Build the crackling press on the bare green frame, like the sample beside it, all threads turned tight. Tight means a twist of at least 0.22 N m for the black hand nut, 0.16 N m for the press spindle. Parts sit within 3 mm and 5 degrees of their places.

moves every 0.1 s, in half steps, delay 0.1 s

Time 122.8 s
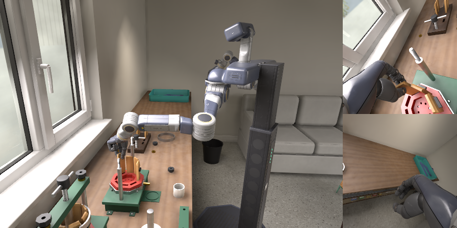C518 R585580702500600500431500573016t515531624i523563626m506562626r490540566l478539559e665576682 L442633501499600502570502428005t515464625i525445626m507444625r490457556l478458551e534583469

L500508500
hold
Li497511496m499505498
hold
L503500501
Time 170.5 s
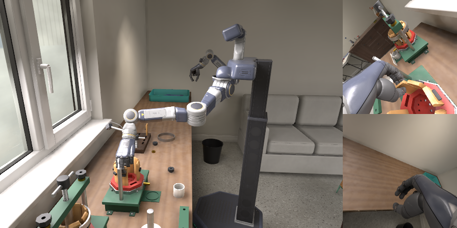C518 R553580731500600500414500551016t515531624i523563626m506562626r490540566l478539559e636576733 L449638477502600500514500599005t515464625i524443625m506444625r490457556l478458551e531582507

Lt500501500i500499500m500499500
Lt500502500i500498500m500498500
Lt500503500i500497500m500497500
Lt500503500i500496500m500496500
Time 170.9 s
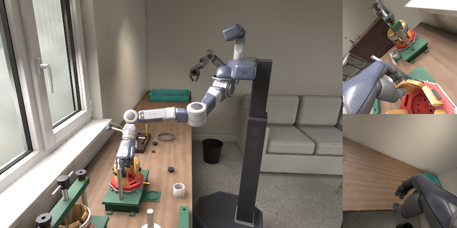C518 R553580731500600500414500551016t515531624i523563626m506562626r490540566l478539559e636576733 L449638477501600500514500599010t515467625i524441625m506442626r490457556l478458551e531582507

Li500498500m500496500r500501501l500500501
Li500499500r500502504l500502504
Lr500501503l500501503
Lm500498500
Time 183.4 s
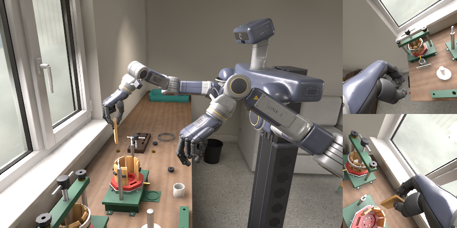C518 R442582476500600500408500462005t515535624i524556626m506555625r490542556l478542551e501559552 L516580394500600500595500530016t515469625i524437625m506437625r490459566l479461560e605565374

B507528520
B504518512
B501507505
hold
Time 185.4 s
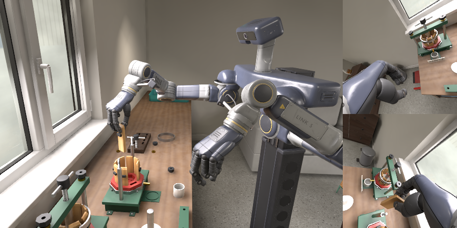C518 R454580455499600499434499425005t515535624i524556626m506555625r490542556l478542551e497563541 L522580376500600500593500536016t515469625i524437625m506437625r490459566l479461560e612565360

R528532528500464500500
R522536529500464500500
R516538530499464498500
R513538529499464498500
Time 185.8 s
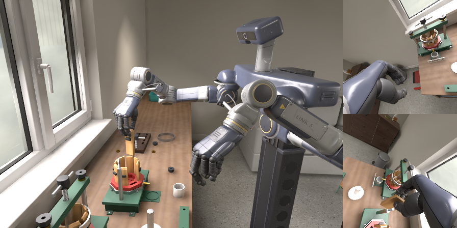C518 R461587460499600499457499410005t515535624i524556626m506555625r490542556l478542551e498571548 L522580376500600500593500536016t515469625i524437625m506437625r490459566l479461560e613565360

R510538528500464500500
R507540530500466500500
R504542529500464500500
R502542529500464500500
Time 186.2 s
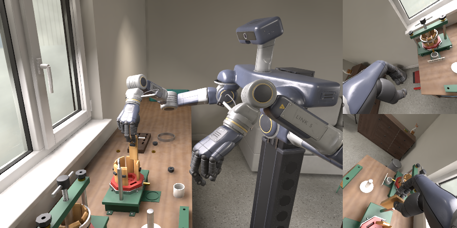C518 R463597467499600499486499401005t515535624i524556626m506555625r490542556l478542551e500581553 L522580376500600500593500536016t515469625i524437625m506437625r490459566l479461560e613565360

R499542528500464500500m499491495r500501500e504514503
R497542529500464500500
R496544527500464500500
R496544522500464500500
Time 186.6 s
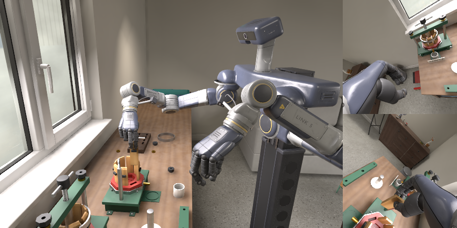C518 R462607473500600498514498401005t515535624i524556626m506555625r490543556l478542551e501585553 L522580376500600500593500536016t515469625i524437625m506437625r490459566l479461560e612565360

R495542521501464502500
R495544521501464502500
R496546518500464500500
R495546516500464500500
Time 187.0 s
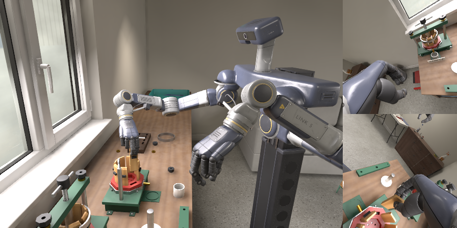C518 R461617477500600499541499409005t515535624i524556626m506555625r490543556l478542551e501587548 L522580376500600500593500536016t515469625i524437625m506437625r490459566l479461560e613565360

R497546511500464500500
R498546505498466501500
R501542502499478503500
R502534504501490502500
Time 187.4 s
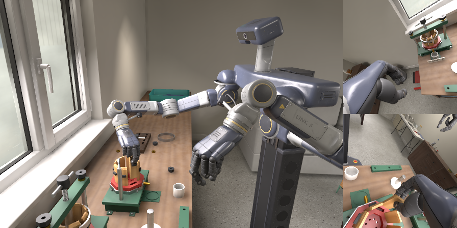C518 R460626478501600498562498421005t515535624i524556626m506555625r490543556l478542551e500587543 L522580376500600500593500536016t515469625i524437625m506437625r490459566l479461560e613565360

R502520504
hold
hold
hold
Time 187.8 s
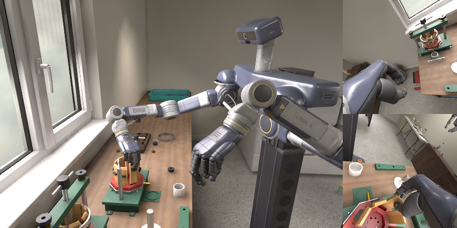C518 R460632479500600499565499424005t515535624i524556626m506555625r490543556l478542551e501588541 L522580376500600500593500536016t515469625i524437625m506437625r490459566l479461560e613565360

R497502506502496499500
R494504510504492498500
R497504508
R500504504
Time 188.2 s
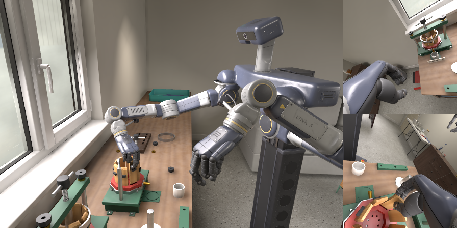C518 R459632480501600500568499426005t515535624i524556626m506555625r490543556l478542551e500587539 L522580376500600500593500536016t515469625i524437625m506437625r490459566l479461560e613565360

R502508504
R504510503
R504508503
hold
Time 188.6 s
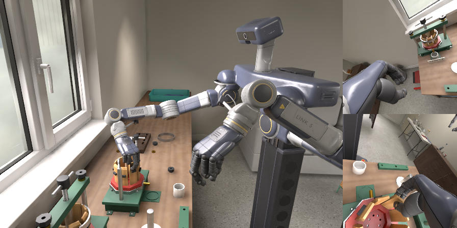C518 R459634480501600500568499426005t515535624i524556626m506555625r490543556l478542551e500587539 L522580376500600500593500536016t515469625i524437625m506437625r490459566l479461560e613565360

hold
hold
R501506502e495492496
R501514502t500513496i498492497m500492496
R502516504
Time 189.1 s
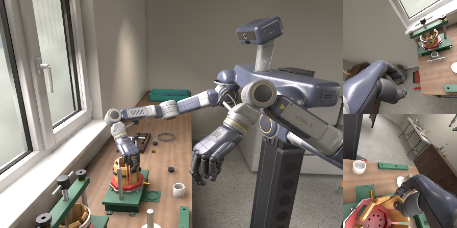C518 R459635480501600500568499426005t515535624i524556626m506555625r490543556l478542551e500587539 L522580376500600500593500536016t515469625i524437625m506437625r490459566l479461560e613565360

R504514503t500510497i499494498m500494497
R504508503t500503499i500498499m500498499
Rt500499500i500501500m500501500
Rt500498500i500503500m499502500
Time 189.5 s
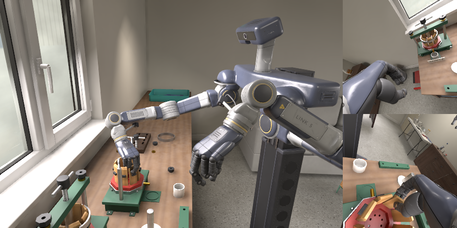C518 R459639480501600500568499426007t515534624i523556625m506555625r490543556l478542551e500588539 L522580376500600500593500536016t515469625i524437625m506437625r490459566l479461560e613565360

Rt500497500i500504500m499503500
Ri500504500m500503500
Ri500504500m500504500r500499502l500499501
Rt501500500m501503500l500498504
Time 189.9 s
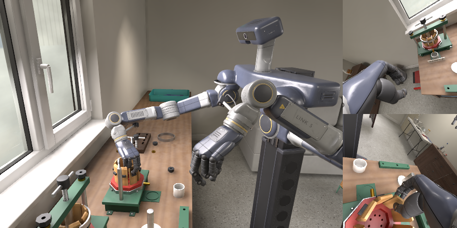C518 R459639480501600500568499426014t515531624i523560625m505559625r490543556l478542551e500588539 L522580376500600500593500536016t515469625i524437625m506437625r490459566l479461560e613565360

R501496502m501503500r500498506l501497504
R501482502r500499504l501499505
R502466504t499500500
R504456503r500500502l500500503
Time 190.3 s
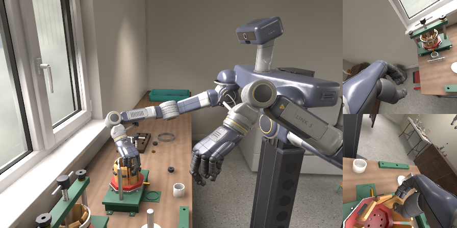C518 R459637480501600500568499426016t516531624i523562625m506562625r490541561l478539555e500587539 L522580376500600500593500536016t515469625i524437625m506437625r490459566l479461560e613565360

R504454503r500500502
R502460504r500500502l500500502
R502472504r500500502
R503484501r500500502l501500501
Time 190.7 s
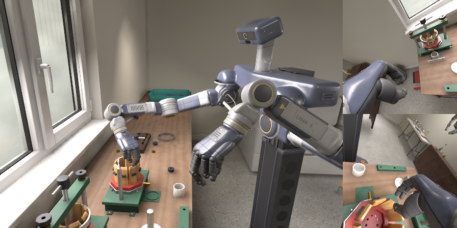C518 R459628480501600500568499426016t515531624i523562625m507562625r490541564l478539558e499584540 L522580376500600500593500536016t515469625i524437625m506437625r490459566l479461560e613565360

hold
hold
hold
Rt500498501i501504501
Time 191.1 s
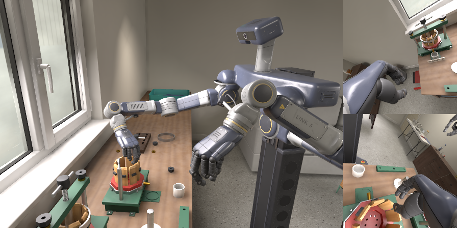C518 R459626480501600500568499426016t515531624i523562625m507562625r490541565l479539559e499583540 L522580376500600500593500536016t515469625i524437625m506437625r490459566l479461560e613565360

Rt500483503i501521501m500512502r499501504l500499502
Rt500460498i500540496m500535499r498507527l501498514
Rt500445487i499552487m498554491r496543548l497519540
Rt498453482i497543483m497552483r498577537l492562539
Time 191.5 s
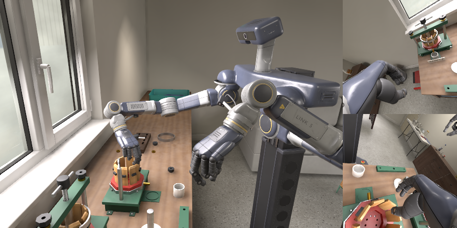C518 R459626480501600500568499426052t515513627i524584626m507577627r488541574l479538564e499583540 L522580376500600500593500536016t515469625i524437625m506437625r490459566l479461560e613565360

Rt498471483i497525487r499574512l489582511
Rt501488491i498513491l493565483
Rm500505496r501515494l498529480
Rt502498498r500511495l500509490
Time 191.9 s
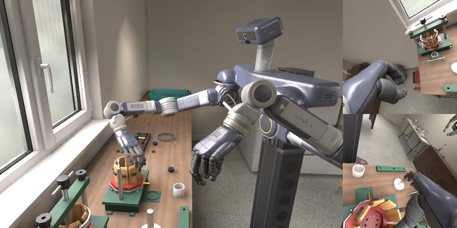C518 R459626480501600500568499426096t513465608i521627609m504628610r488620610l469616593e499583540 L522580376500600500593500536016t515469625i524437625m506437625r490459566l479461560e613565360

hold
hold
R502474504500506500500t500501501i500499501m500499501r500499501l501500500
R501448506500512500500t500505503i500497502m500498501
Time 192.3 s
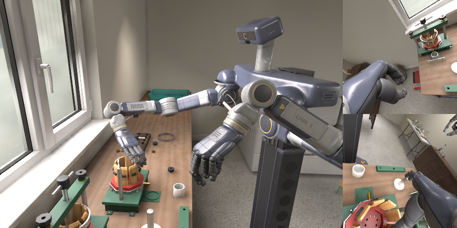C518 R459625480501600500567499426096t515464606i521630607m504630608r488631605l469623585e499583540 L522580376500600500593500536016t515469625i524437625m506437625r490459566l479461560e613565360

R505432518500520500500t500501501i500499501m500499500e498480535
R507428535500528500500t500504503i500497502m500498501
R511446564500532500500t500499499i500500501m500501500
R517472588499534498500t500503502i500498501m500499501
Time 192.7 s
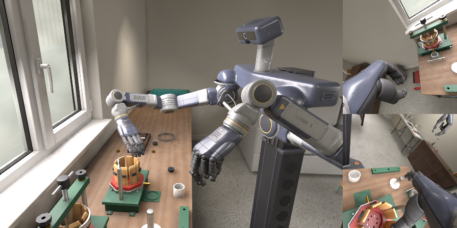C518 R459612483501600500556500417096t515466609i521628609m504628609r488629607l470623586e499580548 L522580375500600500593500536016t515469625i524437625m506437625r490459566l479461560e613565360

R519496601499536498500t500498499i500501500m500501500e541534598
R518510603498536501500t500499500i501500500m500499501e550536596
R518518603500536500500i500501500e559540586
R518522603499536498500e564540575
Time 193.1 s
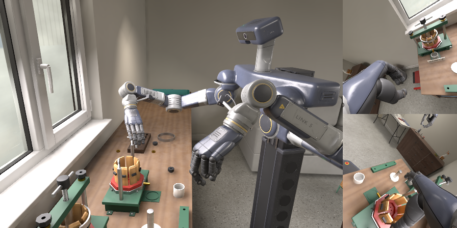C518 R463610504501600499531499405096t515467609i521628609m504629610r488629607l470623586e509588569 L522580376500600500593500536016t515469625i524437625m506437625r490459566l479461560e613565360

R518528603500536500500e568540566
R519530601500536500500e573540557
R519532601500536500500e574536549
R519532601500536500500
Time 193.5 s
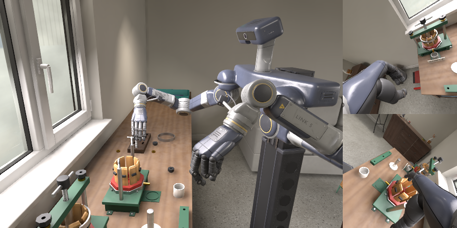C518 R467616527501600499503499400096t515466609i521628609m504628610r488629607l470623586e525597584 L522580376500600500593500536016t515469625i524437625m506437625r490459566l479461560e612565360

R521532600502536499500
R518534599502536499500
R518536599500536500500e571526519
R520534598500536500500e569522516
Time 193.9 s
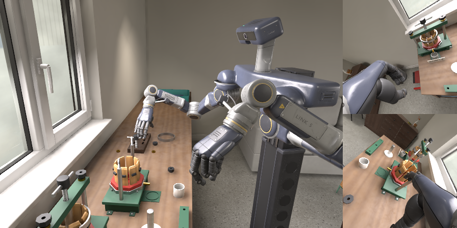C518 R472625552500600498471499404096t515466609i521628609m504628610r488629607l470623586e546606592 L522580376500600500593500536016t515469625i524437625m506437625r490459566l479461560e612565360

R520534598500536500500e563522508
R520536598500536500500e557522501
R520538598502536499500e552518500
R519538596502534499500e546516498
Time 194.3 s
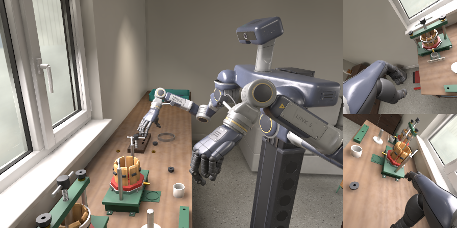C518 R476632571500600498449498414096t515466609i521628609m504628610r488629607l470623586e557610593 L522580376500600500593500536016t515469625i524437625m506437625r490459566l479461560e612565360

R519538596501536502500e541514496
R520538598501536502500e538512496
R520538598500536500500e531508495
R519538596502536499500e525506496
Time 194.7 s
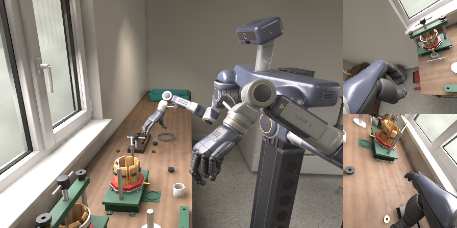C518 R480641593499600498427498432096t515466609i521628609m504628610r488629607l470623586e567614592 L522580376500600500593500536016t515469625i524437625m506437625r490459566l479461560e612565360

R521538595503536501500e520506496
R521540595501536502500e517504498
R521540595500536500500e512500501
R521538595502536499500e506496503
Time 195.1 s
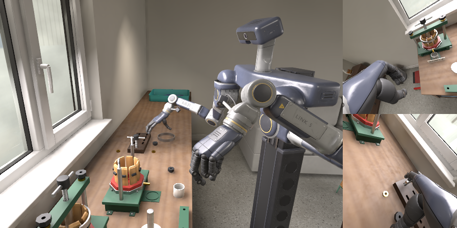C518 R485650614499600498411498455096t515466609i521628609m504628610r488629607l470623586e571615591 L522580376500600500593500536016t515469625i524437625m506437625r490459566l479461560e612565360

R521540595503536501500e502494504
R521540595501536502500e497492506
R520540594502536499500
R519540592503536501500
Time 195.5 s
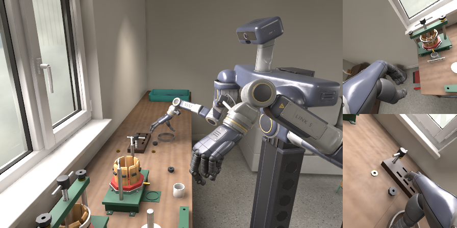C518 R490660638499600498401498485096t515466609i521628609m504628610r488629607l470623586e570612593 L522580376500600500593500536016t515469625i524437625m506437625r490459566l479461560e612565360

R518536581503532501500
R516530569503526501500
R512522553503520501500
R510516536500514500500
